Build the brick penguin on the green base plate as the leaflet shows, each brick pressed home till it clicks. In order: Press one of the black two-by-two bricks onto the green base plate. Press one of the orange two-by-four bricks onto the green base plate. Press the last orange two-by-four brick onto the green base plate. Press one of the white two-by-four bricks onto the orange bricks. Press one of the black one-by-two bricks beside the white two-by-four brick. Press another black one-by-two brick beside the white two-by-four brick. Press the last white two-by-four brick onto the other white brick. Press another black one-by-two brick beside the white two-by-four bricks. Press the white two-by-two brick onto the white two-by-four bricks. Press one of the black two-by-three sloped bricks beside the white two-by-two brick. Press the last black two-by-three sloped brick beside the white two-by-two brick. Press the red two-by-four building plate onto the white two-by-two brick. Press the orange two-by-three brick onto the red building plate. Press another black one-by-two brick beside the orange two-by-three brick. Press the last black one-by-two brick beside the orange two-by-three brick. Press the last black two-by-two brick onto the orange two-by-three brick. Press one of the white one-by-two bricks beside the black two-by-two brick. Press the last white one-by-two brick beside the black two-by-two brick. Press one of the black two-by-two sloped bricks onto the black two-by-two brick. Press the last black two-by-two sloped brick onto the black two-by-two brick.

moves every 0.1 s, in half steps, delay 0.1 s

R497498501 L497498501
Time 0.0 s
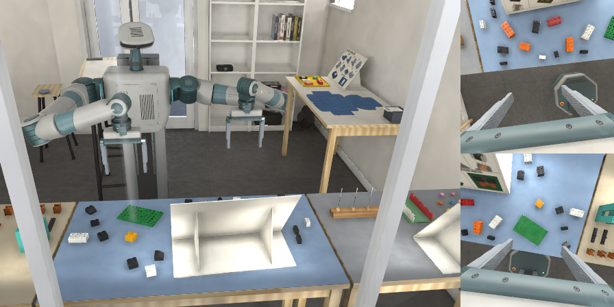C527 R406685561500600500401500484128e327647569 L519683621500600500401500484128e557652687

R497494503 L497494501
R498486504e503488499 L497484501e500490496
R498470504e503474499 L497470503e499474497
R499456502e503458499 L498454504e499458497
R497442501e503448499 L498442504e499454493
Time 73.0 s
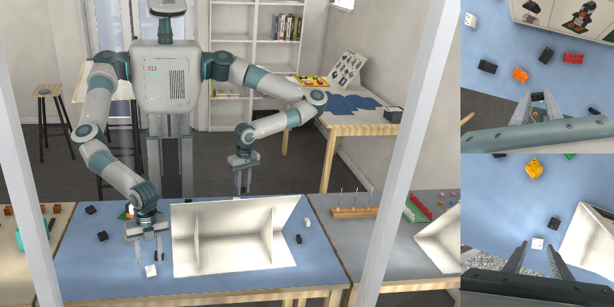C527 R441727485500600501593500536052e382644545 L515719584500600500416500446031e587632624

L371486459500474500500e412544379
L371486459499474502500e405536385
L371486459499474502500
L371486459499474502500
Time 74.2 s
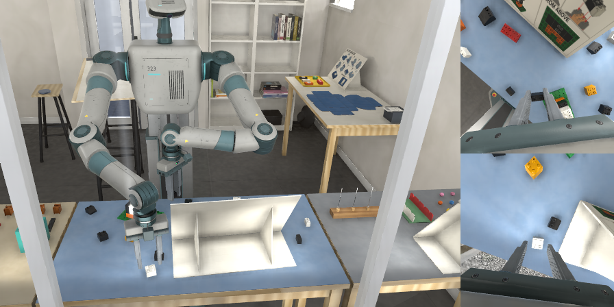C527 R441727484501600500593499536052e381644544 L448712562501600500451501413031e531650574

L400524468497474501500
L425538477497474501500
L459544488497482501500
L484542497497490501500e483520508
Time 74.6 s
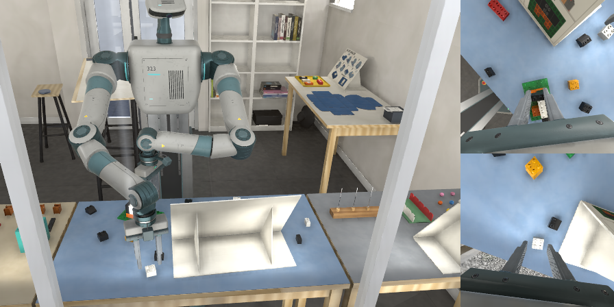C527 R441727484501600500593499536052e381644544 L429715555501600501466501406031e512654570

L500528500
hold
hold
hold
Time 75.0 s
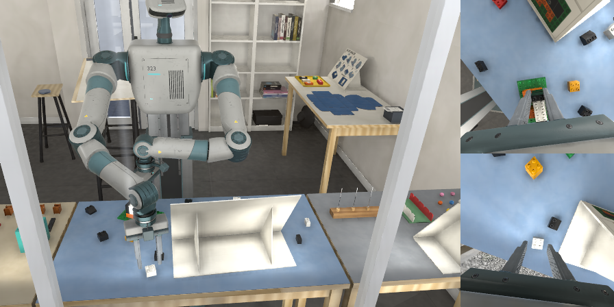C527 R441727484501600500593499536052e381644545 L427721554500600499470500405031e510656571

hold
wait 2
R503496503 L503498503
hold
hold
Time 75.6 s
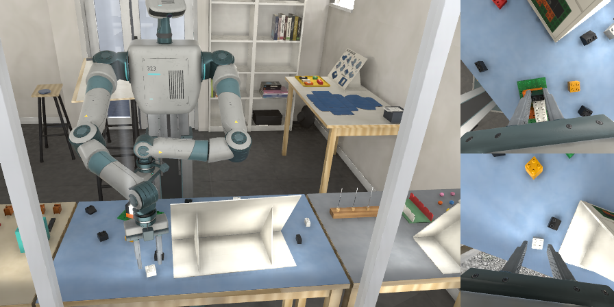C527 R441727485501600500593499536052e381644545 L427721555500600499470500405031e510656571

hold
L497502501500498500500
L493506501500496500500
L492508503
L494506504
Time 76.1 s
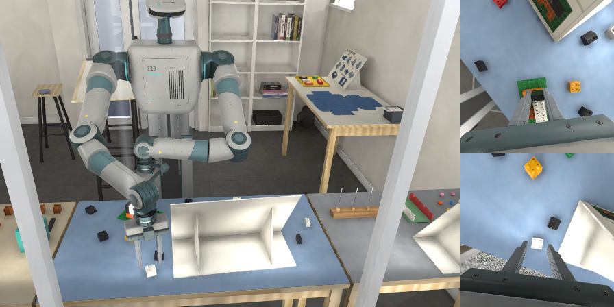C527 R441727485501600500593499536052e381644545 L427722555500600500471500404031e510657571

L497504503
L499504502
hold
L501504503
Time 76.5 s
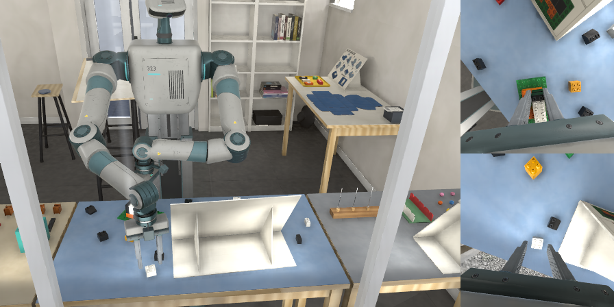C527 R441727485501600500593499536052e381644545 L426723555500600500472500404031e509658571

L501510503
L501516503
L501520503
L501520503
